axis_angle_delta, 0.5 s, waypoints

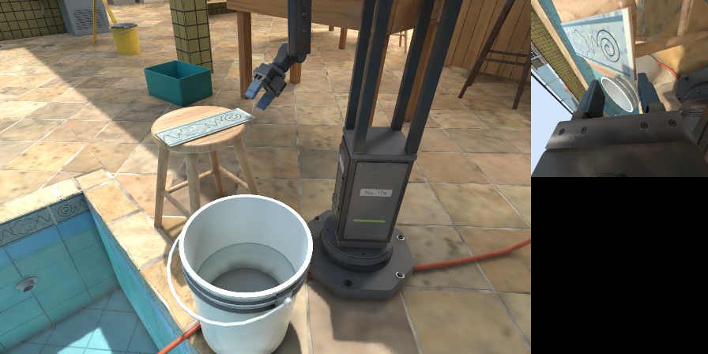R 352 -168 504, 55 49 -68, -51 -45 -73, 53. Camera 268 822 885, 5 -82 -56, -100 -5 0

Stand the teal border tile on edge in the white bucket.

position: 3.0 2.2 -4.7; rotation: -0.02 0.63 0.78 0.5
